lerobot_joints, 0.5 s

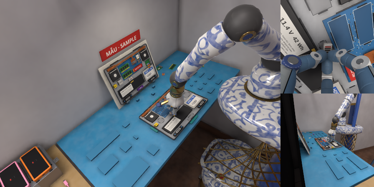R joints -75 47 -37 121 44 22 59, 382 242 35, 17 -10 -98, 60 -78 18, 1, tips 0 -9 146, 7 5 146, -7 4 144. Torso joints 579. Base. Camera 4 794 775, 56 -49 -67, -74 -67 -12
{"j1.pos": -74.5, "j2.pos": 47.0, "j3.pos": -36.7, "j4.pos": 120.6, "j5.pos": 43.6, "j6.pos": 22.0, "j7.pos": 59.4, "grip.pos": 0, "thumb_x.pos": 0.0, "thumb_y.pos": -8.9, "thumb_z.pos": 146.0, "index_x.pos": 7.0, "index_y.pos": 4.8, "index_z.pos": 145.9, "middle_x.pos": -6.6, "middle_y.pos": 3.6, "middle_z.pos": 144.4, "t1.pos": 578.9, "forward.pos": 0.0, "left.pos": 0.0, "turn_left.pos": 0.0}

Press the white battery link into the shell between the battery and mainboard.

{"j1.pos": -64.3, "j2.pos": 43.7, "j3.pos": -30.2, "j4.pos": 118.6, "j5.pos": 40.9, "j6.pos": 25.9, "j7.pos": 46.2, "grip.pos": 0, "thumb_x.pos": 0.0, "thumb_y.pos": -5.0, "thumb_z.pos": 147.1, "index_x.pos": 3.7, "index_y.pos": 2.2, "index_z.pos": 146.7, "middle_x.pos": -5.6, "middle_y.pos": 3.4, "middle_z.pos": 146.3, "t1.pos": 578.9, "forward.pos": 0.0, "left.pos": 0.1, "turn_left.pos": 0.0}
